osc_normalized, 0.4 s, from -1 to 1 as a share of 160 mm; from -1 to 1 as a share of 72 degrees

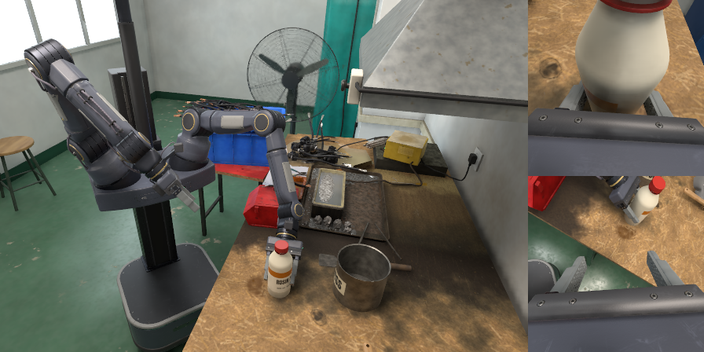R 487 5 1023, 36 53 -77, 93 -20 30, 86. L 695 184 807, 63 -60 -50, -69 -73 0, 70. Camera 1280 -247 1592, -73 46 -51, 52 85 2

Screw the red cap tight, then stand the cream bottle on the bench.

[0.000, 0.000, 0.000, 0.000, 0.000, 0.000, -0.57, -0.003, 0.004, -0.002, 0.000, 0.000, 0.000, -0.76]
